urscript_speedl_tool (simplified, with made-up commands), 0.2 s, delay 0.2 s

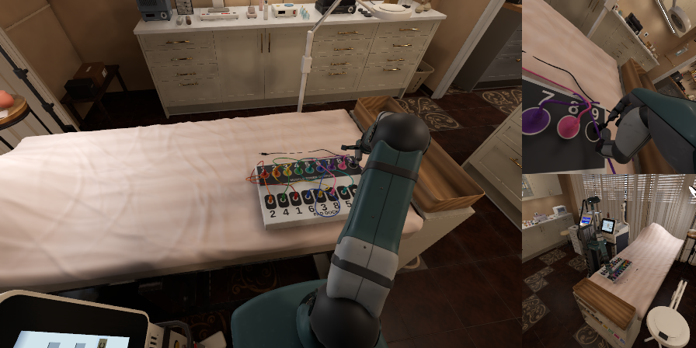R 417 715 704, 6 100 -2, 34 0 94, 9, tips 17 30 106, 18 64 108, 6 44 74. Base. Head -12 49. Camera 798, 0 75 66, 100 0 0

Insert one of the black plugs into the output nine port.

speedl(in_tool([0.003, -0.001, -0.001, -0.03, 0.04, 0.05]), a=5)
rq_move(231)
set_thumb([0.000, 0.000, 0.000])
set_index([0.000, 0.000, 0.000])
set_middle([0.000, 0.000, 0.000])
set_base([0.000, 0.000, 0.00])
set_head([0.00, 0.00])
